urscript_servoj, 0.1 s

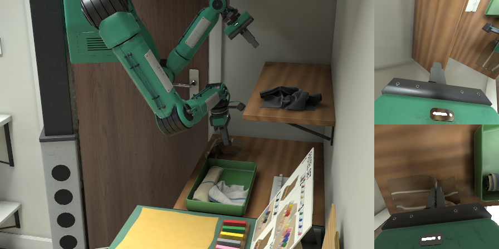R joints 28 4 -64 79 15 -84 83, 506 52 865, 21 -2 -98, -36 -93 -6, 3. L joints 28 2 -14 118 12 -102 -86, 626 120 1234, 63 -24 -74, -70 23 -68, 0. Torso joints 882. Base. Camera 113 -1744 1629, 12 93 -35, 99 -13 -1
servoj([0.4900, 0.0699, -1.1153, 1.3863, 0.2649, -1.4707, 1.4406]) # right
rq_move(249) # right
servoj([0.4942, 0.0331, -0.2511, 2.0646, 0.2158, -1.7773, -1.5025]) # left
rq_move(255) # left
set_torso([0.882])
set_base([0.000, 0.000, 0.0000])

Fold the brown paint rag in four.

servoj([0.5092, 0.0512, -1.1297, 1.3707, 0.2822, -1.4538, 1.4452]) # right
rq_move(247) # right
rq_move(246) # left
set_base([0.000, 0.000, 0.0003])
